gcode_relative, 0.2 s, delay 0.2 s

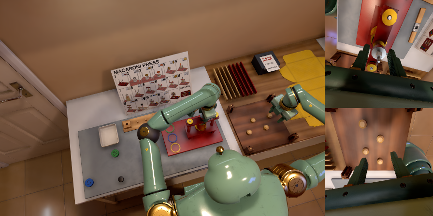R 385 -407 182, 0 0 -100, -97 -23 0, 50. L 462 -55 239, 0 0 -100, 100 8 0, 40. Base. Camera 75 193 1240, 43 -7 -90, -26 -96 -5

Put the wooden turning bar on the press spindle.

T2 G91 G1 X2.8 Y0.4 Z27.0 A0.5 B0.2 C5.9 S36.9
